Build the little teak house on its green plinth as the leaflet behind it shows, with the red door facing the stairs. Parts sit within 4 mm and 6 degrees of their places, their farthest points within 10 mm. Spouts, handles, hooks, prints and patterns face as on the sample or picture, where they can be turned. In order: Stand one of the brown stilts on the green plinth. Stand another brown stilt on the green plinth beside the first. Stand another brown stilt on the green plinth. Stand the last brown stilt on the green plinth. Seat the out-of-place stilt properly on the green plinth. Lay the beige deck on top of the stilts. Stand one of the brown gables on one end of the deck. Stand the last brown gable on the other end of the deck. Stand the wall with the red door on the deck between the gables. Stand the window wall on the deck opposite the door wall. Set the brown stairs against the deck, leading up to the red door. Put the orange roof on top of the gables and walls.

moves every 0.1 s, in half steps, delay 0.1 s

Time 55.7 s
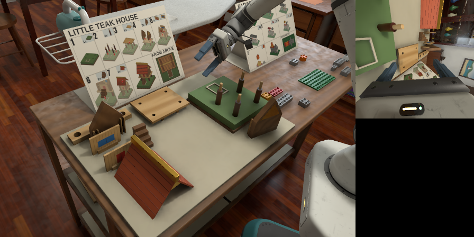C541 R523624460436553444465415460100e594533428

R431522516469510526500
R435524515471510526500
R447532513475508522500
R459540510480506517500
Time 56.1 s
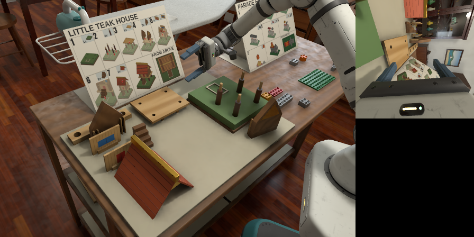C541 R509629464425528440479404481100e587547438

R475540506488504512500
R488536502
R498520500
hold
